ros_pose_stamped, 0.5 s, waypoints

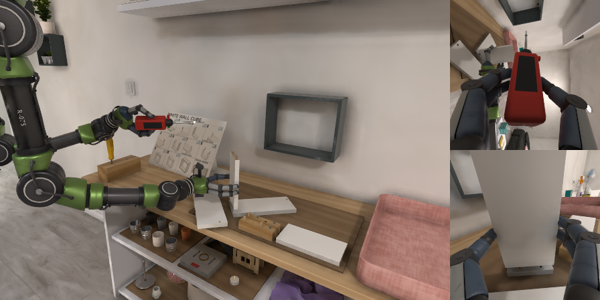R 573 -507 898, 68 -73 1, -73 -68 0, 93, tips 0 -54 145, 12 56 147, -12 56 147. L 475 -214 1094, 33 -94 -10, -20 -17 97, 35, tips 0 26 145, 12 -26 146, -12 -26 146. Base. Camera -201 -1008 1314, 79 54 -30, 57 -82 1
right_pose: {position: {x: 0.5725, y: -0.5068, z: 0.8984}, orientation: {x: 0.644, y: -0.280, z: 0.653, w: 0.283}}
right_gripper: {position: 0.0929}
right_thumb: {thumb_x: 0.0000, thumb_y: -0.0536, thumb_z: 0.1453}
right_index: {index_x: 0.0115, index_y: 0.0565, index_z: 0.1465}
right_middle: {middle_x: -0.0115, middle_y: 0.0564, middle_z: 0.1467}
left_pose: {position: {x: 0.4753, y: -0.2137, z: 1.0944}, orientation: {x: 0.741, y: 0.035, z: 0.193, w: 0.642}}
left_gripper: {position: 0.0352}
left_thumb: {thumb_x: 0.0000, thumb_y: 0.0260, thumb_z: 0.1449}
left_index: {index_x: 0.0115, index_y: -0.0260, index_z: 0.1456}
left_middle: {middle_x: -0.0115, middle_y: -0.0264, middle_z: 0.1457}
base: {forward: 0.0000, left: 0.0000, turn_left: 0.000}

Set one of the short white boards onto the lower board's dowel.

right_pose: {position: {x: 0.5719, y: -0.5066, z: 0.8790}, orientation: {x: 0.647, y: -0.282, z: 0.650, w: 0.282}}
right_gripper: {position: 0.0782}
right_thumb: {thumb_x: 0.0000, thumb_y: -0.0120, thumb_z: 0.1388}
right_index: {index_x: 0.0115, index_y: 0.0198, index_z: 0.1444}
right_middle: {middle_x: -0.0115, middle_y: 0.0201, middle_z: 0.1438}
left_pose: {position: {x: 0.4756, y: -0.2136, z: 1.0948}, orientation: {x: 0.741, y: 0.035, z: 0.194, w: 0.642}}
left_gripper: {position: 0.0204}
left_thumb: {thumb_x: 0.0000, thumb_y: -0.0072, thumb_z: 0.1303}
left_index: {index_x: 0.0115, index_y: 0.0041, index_z: 0.1335}
left_middle: {middle_x: -0.0115, middle_y: 0.0024, middle_z: 0.1347}
base: {forward: 0.0000, left: -0.0002, turn_left: 0.000}
